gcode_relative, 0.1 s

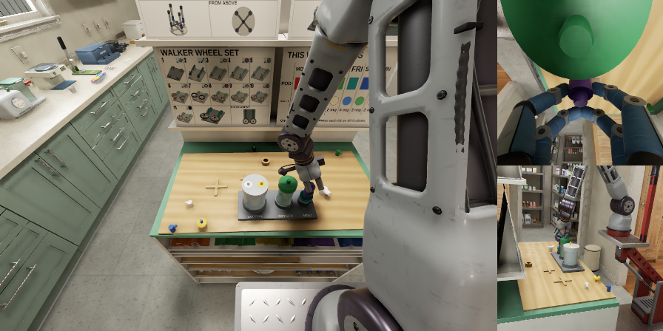R 597 -43 132, 0 -44 -90, 100 2 -1, 27, tips 18 -21 146, 18 22 146, -18 6 141, -18 -4 141. Base. Head 0 47. Camera 206 190 657, 68 0 -73, 0 -100 0

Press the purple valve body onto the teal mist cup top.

G91 G1 X-0.1 Y-0.2 Z-2.2 A0.0 B0.0 C0.0 S12.9
